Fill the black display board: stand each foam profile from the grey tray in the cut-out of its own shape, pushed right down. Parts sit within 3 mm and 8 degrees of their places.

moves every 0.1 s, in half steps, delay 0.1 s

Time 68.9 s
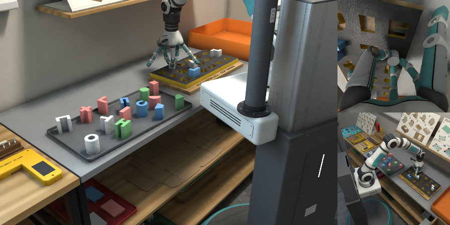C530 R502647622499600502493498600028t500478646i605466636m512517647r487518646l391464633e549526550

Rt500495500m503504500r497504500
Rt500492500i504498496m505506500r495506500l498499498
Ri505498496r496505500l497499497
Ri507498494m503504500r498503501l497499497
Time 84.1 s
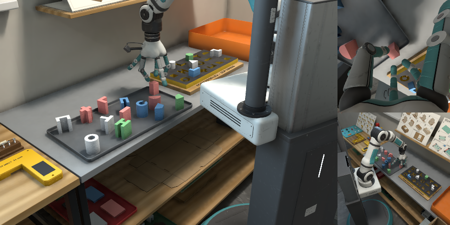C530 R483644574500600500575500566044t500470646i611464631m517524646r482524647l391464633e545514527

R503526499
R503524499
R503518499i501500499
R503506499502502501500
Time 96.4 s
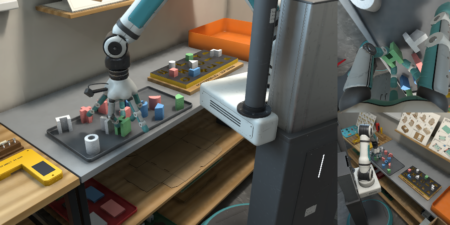C530 R460645495500600500548500588043t500471646i606465635m517524646r483524646l391465633e537514498

R502438501
R502440501
R500454500
R501470498
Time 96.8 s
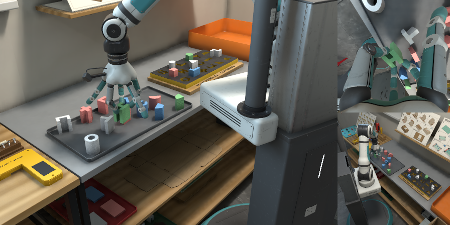C530 R460634496500600500548500588043t500471646i604466637m517524646r483524646l391465633e542511498

R503486499
hold
hold
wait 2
R508496515500494500500
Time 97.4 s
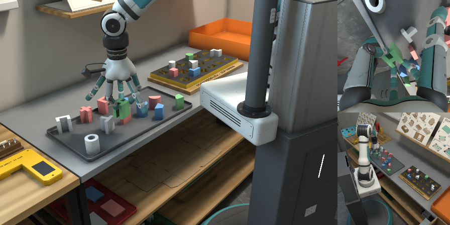C530 R460631495500600500548500588043t500471646i604466637m517524646r483524646l391465633e544510498

R518494535500488500500
R531492560500480500500
R540488581499474502500
R549490599500468500500
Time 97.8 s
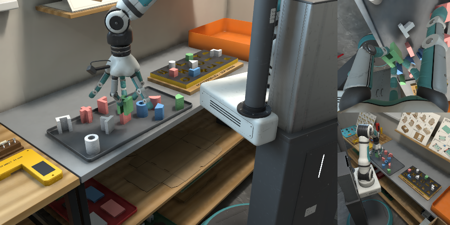C530 R464631503500600500539500592043t500471646i604466637m517524646r483524646l391465633e547509501

R554492611502464501500
R555496614502462501500
R555496614500462500500
R555498614501462498500
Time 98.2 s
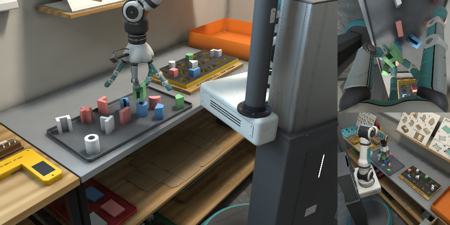C530 R476629530499600499510501599043t500471646i604466637m517524646r483524646l391465633e556506508

R556498614503462499500
R556498614503462499500
R557498613502462501500
R556500612502462501500
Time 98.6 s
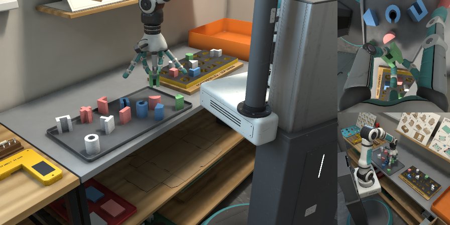C530 R486629552499600499485501599043t500471646i604466637m517524646r483524646l391465633e558506513

R555500614503462499500
R555500614501462498500
R555500614501462498500
R555504614503462499500
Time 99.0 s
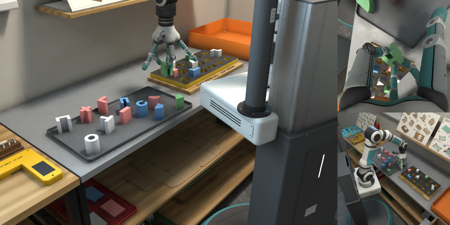C530 R497629577499600498457501590043t500471646i604466637m517524646r483524646l391465633e559508521

R556506612503464499500
R551508603502466501500
R545510590502470501500
R533510565503478499500
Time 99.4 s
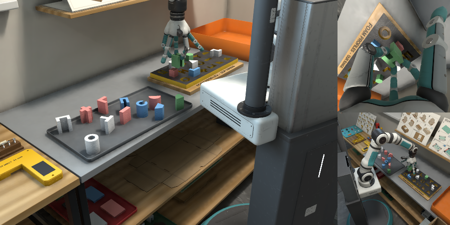C530 R510631604499600498431500573043t500471646i604466637m517524646r483524646l391465633e558513536

R521508541503486499500
R511502517
hold
hold
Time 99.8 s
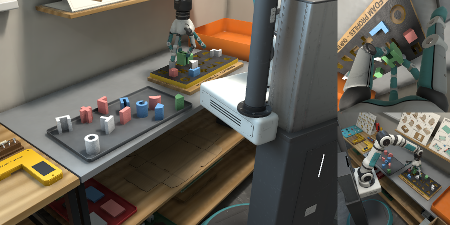C530 R513633612499600499425500566043t500471646i604466637m517524646r483524646l391465633e558515539

hold
R498502499501500494500
R498508499502498488500
R496514498502500483500
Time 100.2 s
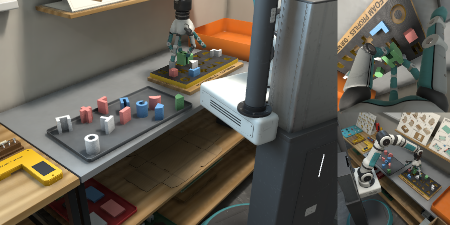C530 R513633612503600500425502566043t500471646i604466637m517524646r483524646l391465633e556515539

R496518498502500479500
R496520500501500480500
R496520498501500485500
R498516499
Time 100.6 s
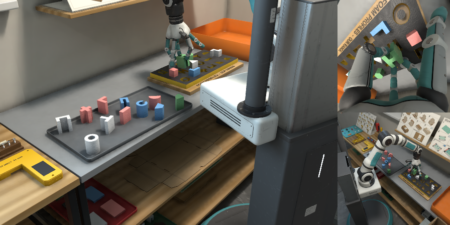C530 R512637612515599501426511566043t500471646i604466637m517524646r483524646l391465633e552518542

R501514498
R498510499500500500500
R495506497
R494502499
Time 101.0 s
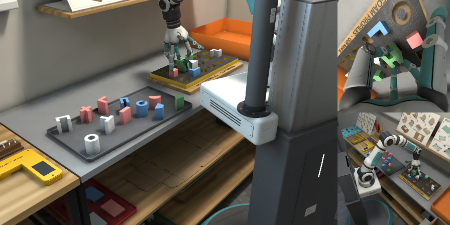C530 R511641612519598501426513566043t500471646i604466637m517524646r483524646l391465633e549521544

R496502500m499499500r502499500
R501502498
R505504498499500502500
R511506501500500509500
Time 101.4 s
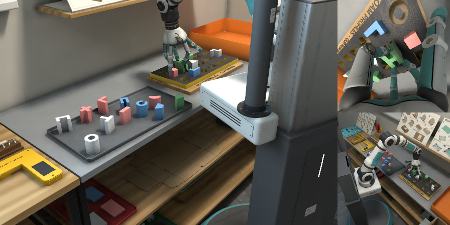C530 R510641612519598501426513566042t500471646i604466637m517524647r484524647l391465633e549521544

R513510500499500518500
R516512500499500522500
R516516500499500522500
R512516499499500518500t500502500r500498499
